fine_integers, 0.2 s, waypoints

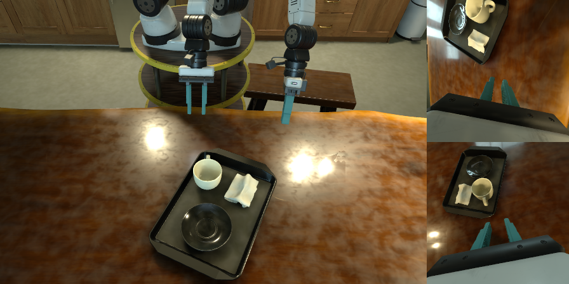R 584 43 159, 46 -1 -89, -2 -100 0, 36. L 607 339 145, 46 -8 -88, -87 16 -47, 21. Camera 1364 93 874, -67 1 -75, -1 100 1
58427,4285,15923,30452,-274,7482,3563,60660,33914,14459,-17862,21342,-5294,2060

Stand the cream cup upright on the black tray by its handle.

done
